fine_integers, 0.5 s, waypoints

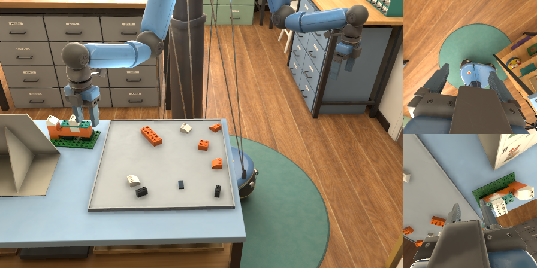R 184 -678 990, -1 0 -100, -88 -47 1, 47. L 551 217 1007, 0 0 -100, 0 -100 0, 94. Base. Camera 1158 -1093 1698, -58 55 -60, 67 74 2
18357,-67768,99037,26877,-16165,-92,4743,55101,21711,100697,-31411,0,13,9400,0,0,0

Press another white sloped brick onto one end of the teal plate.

33361,-66899,96512,21101,-23237,-4,4743,55055,21710,100718,-31415,0,5,9400,1,8,3
